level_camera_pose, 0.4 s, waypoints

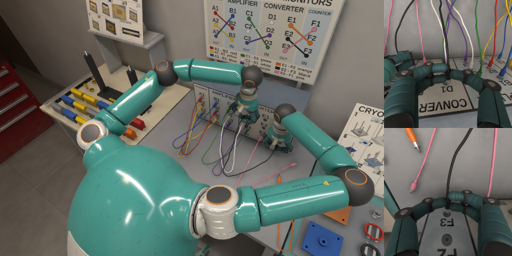R 275 810 585, 5 99 10, -85 -1 52, 3, tips 0 -12 129, 12 8 130, -12 9 131. L 142 685 654, -3 99 17, -79 -12 60, 4, tips 0 12 130, 12 -9 131, -12 -10 131. Base. Camera 868, -7 74 67, 100 10 0
R569702396505599510415499552003t500500500i500500500m500500500 L535671414497599517421488560004t500500500i500500500m500500500 B500500500

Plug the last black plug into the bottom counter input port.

R569704396505599510415499552000t500513492i500490494m500489494 L535672413497599517421488560000t500490494i500508496m500510495
